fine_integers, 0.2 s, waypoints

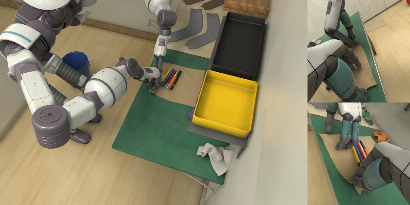R 634 -1 824, 4 4 -100, 74 67 5, 0, tips 18 51 154, 30 61 154, 4 59 153. L 621 164 824, 2 -3 -100, -16 99 -4, 65, tips 21 -16 153, 30 -101 155, 6 -101 154. Base. Camera 931 -805 1918, -19 53 -83, 95 32 -1
63378,-107,82443,12744,28484,767,0,1847,5069,15355,3049,6094,15443,372,5891,15348,62143,16367,82392,-2537,31180,-534,6509,2110,-1554,15310,3023,-10119,15456,561,-10087,15437,0,0,0

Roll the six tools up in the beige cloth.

63383,-110,82435,12778,28484,794,0,2579,8824,13535,2803,3673,14229,663,4911,14743,62144,16367,82295,-2538,31178,-534,6574,2123,-1562,15310,3023,-10034,15456,567,-10049,15433,16,10,3
